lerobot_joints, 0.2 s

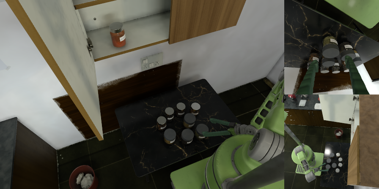R joints 54 81 126 -64 -52 -35, 422 -105 824, 59 39 -71, -55 84 0, 112. Torso joints 200. Camera 6 490 2066, 58 -15 -80, -34 -94 -6
{"j1.pos": 54.4, "j2.pos": 80.9, "j3.pos": 125.8, "j4.pos": -63.9, "j5.pos": -51.8, "j6.pos": -34.7, "grip.pos": 80, "t1.pos": 199.6}

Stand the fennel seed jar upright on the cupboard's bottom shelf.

{"j1.pos": 54.1, "j2.pos": 81.3, "j3.pos": 125.4, "j4.pos": -63.5, "j5.pos": -51.9, "j6.pos": -34.8, "grip.pos": 80, "t1.pos": 199.6}
